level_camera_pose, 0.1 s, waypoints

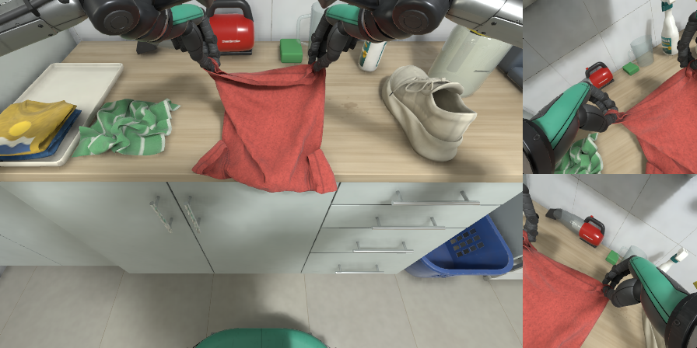R 108 250 450, -23 95 21, -11 -24 96, 0, tips 17 43 122, 24 57 125, 6 55 124, -10 43 56, -22 42 51. L -96 249 448, 23 95 21, -11 24 -96, 0, tips 16 -42 123, 24 -53 125, 5 -51 123, -10 -43 56, -22 -42 51. Base. Head 0 46. Camera 1292, 0 80 60, 100 0 0
R527562363477595521489476596000t500500500i500500500m500500500r500500500l500500500 L476562362523595521489524404000t500500500i500500500m500500500r500500500l500500500 B500500500 E500500

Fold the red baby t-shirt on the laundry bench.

R527567366477595523489474596000t500512495i498491497m500494497r499500499l501499501 L476566366524595522490525404000t501485494i497509496m500506497 E502500
